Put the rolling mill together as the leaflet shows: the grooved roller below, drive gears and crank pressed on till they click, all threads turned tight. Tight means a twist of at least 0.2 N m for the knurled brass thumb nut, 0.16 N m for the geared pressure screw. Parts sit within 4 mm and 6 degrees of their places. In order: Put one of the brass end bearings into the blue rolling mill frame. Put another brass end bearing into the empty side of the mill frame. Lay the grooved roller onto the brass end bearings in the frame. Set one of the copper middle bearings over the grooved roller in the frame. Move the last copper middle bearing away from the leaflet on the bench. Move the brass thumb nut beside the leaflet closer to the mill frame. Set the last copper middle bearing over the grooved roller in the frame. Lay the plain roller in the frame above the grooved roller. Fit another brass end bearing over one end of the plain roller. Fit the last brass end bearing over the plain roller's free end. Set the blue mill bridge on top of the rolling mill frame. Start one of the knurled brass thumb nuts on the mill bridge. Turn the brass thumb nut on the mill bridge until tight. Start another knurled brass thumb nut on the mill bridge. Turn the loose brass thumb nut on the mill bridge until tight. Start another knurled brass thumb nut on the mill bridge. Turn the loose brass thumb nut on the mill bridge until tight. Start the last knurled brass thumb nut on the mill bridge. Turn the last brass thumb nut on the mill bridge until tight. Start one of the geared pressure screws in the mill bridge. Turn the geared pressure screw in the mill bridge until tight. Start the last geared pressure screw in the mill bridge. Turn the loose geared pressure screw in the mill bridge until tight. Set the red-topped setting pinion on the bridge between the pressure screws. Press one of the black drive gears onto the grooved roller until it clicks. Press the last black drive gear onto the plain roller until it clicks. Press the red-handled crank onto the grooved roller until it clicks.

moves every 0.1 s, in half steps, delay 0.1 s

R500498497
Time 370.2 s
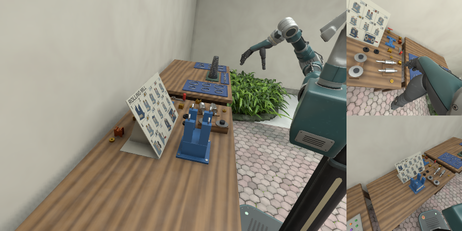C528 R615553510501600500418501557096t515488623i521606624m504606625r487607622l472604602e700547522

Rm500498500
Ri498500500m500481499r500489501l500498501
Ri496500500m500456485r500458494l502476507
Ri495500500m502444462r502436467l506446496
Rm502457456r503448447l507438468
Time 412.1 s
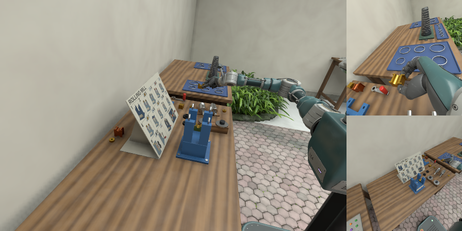C528 R565604567424561521527500596023t515528624i523567625m507567625r490541557l478541552e674580507

R500458497r500502499l500501499
hold
hold
hold
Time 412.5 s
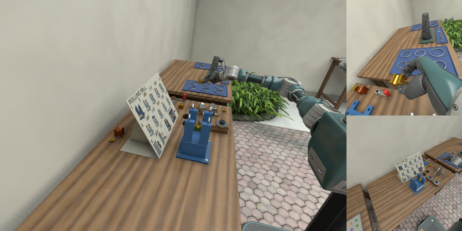C528 R565599567424561521527500596023t515528624i523567625m507567625r490543556l478542551e673580507

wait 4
R503498497
hold
hold
hold
B500503500
B500510500
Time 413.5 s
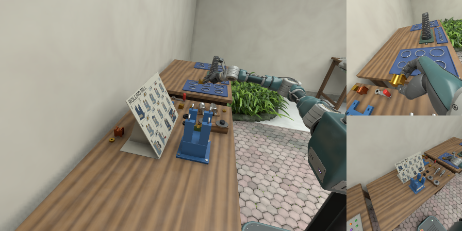C528 R565599567424561521527500596023t515528624i523567625m507567625r490543556l478542551e674580507

B500520500
B500531501
B500541501
B500551501
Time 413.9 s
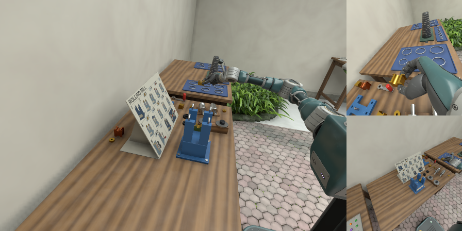C528 R563599558424561521527500596023t515529624i523567625m507567625r490543556l478542551e672580500

B500558500
B500564501
B499568501
B499571501
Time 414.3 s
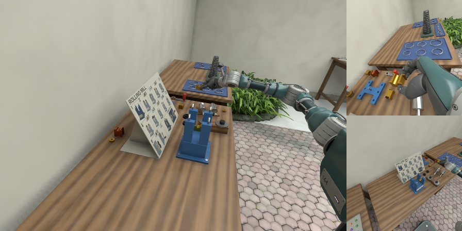C528 R557599534424561521527500596023t515528624i523567625m507567625r490543556l478542551e667580478

B500572501
B500572501
B500570501
B500566501
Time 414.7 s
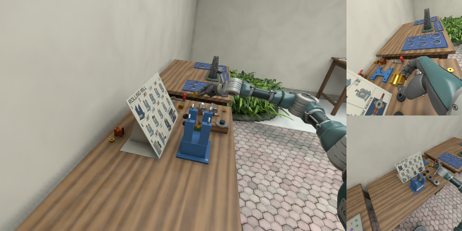C528 R550599505424561521527500596023t515528624i523567625m507567625r490543556l478542551e660580449

B500560501
B500553501
B500545500
B500536500
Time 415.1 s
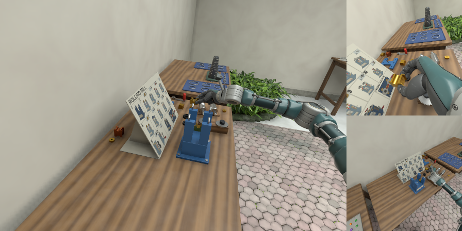C528 R544599481424561521526500596023t515528624i523567625m507567625r490543556l478542551e654580425

B500525500
B500515501
hold
hold
